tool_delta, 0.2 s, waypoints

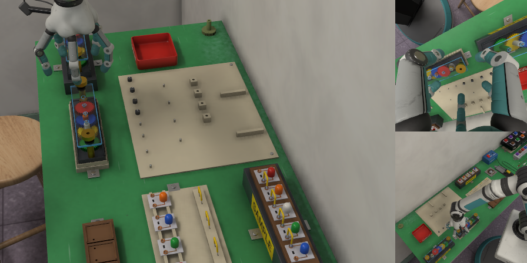R -245 775 1096, 0 100 0, 91 0 40, 101, tips 0 -63 147, 53 -18 147, 33 46 147, -33 46 147, -53 -17 147. Base. Camera 904, 1 66 75, 100 -1 0

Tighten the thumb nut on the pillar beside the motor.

R500501500499500461481t500509500i489504500m493491500r507491500l511504500
